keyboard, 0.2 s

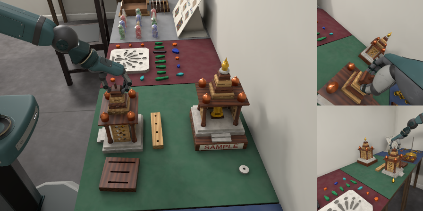R -163 532 695, 0 100 7, 100 0 5, 34, tips 15 21 125, 24 70 126, 6 71 125. Base. Camera 766, -2 66 75, 100 4 0

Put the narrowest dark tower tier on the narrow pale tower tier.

> f1 x14
